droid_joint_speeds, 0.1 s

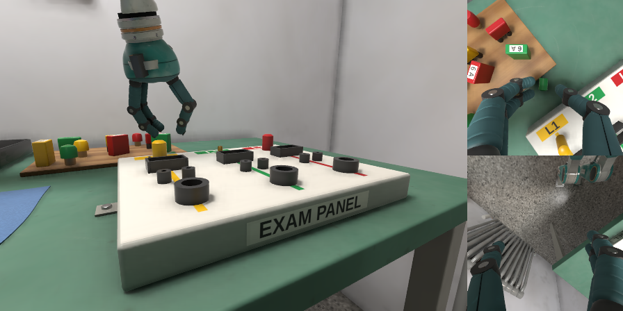R joints 46 125 11 131 -50 86 142, 334 -286 155, 0 0 -100, 0 100 0, 126, tips 0 -75 146, 12 74 147, -12 74 147. L joints 107 83 -63 119 -101 83 -23, 550 246 71, 39 2 -92, 6 -100 0, 31, tips 0 25 145, 12 -23 146, -12 -24 147. Torso joints 326. Base. Head 14 12. Camera 178 23 101, 95 24 -20, 25 -97 0

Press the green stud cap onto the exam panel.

[0.01, 0.00, 0.00, 0.00, 0.00, 0.00, 0.00, 0.00, 0.000, 0.000, 0.000, 0.000, 0.000, 0.000, 0.000, 0.000, 0.000, -0.11, 0.01, -0.03, 0.04, -0.13, -0.11, 0.01, 0.75, 0.000, 0.000, 0.000, 0.000, 0.000, 0.000, 0.000, 0.000, 0.000, 0.000, 0.000, 0.000, 0.00, 0.00, 0.00]
